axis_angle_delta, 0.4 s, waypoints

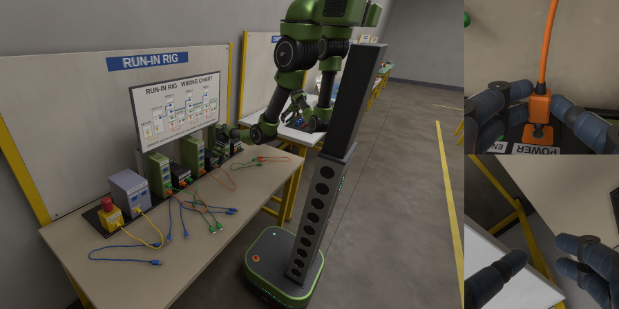R 347 -448 244, 41 8 -91, 41 87 26, 23, tips 0 -21 146, 12 20 147, -12 19 146. L 518 124 55, 10 -6 -99, 3 100 -6, 13, tips 0 14 145, 12 -16 146, -12 -16 146. Base. Camera -258 1066 843, 50 -71 -50, -80 -60 5

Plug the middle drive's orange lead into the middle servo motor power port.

right position: 0.0 0.0 0.0; gripper: 2.3; thumb: 0.0 -0.1 0.0; index: 0.0 0.0 0.0; middle: 0.0 0.1 0.0
left position: 1.4 0.0 0.0; rotation: -0.95 0.32 -0.05 0.5; gripper: 0.0; thumb: 0.0 -1.0 -0.4; index: 0.0 1.1 -0.4; middle: 0.0 0.9 -0.3
base: 0.0 0.0 0.0
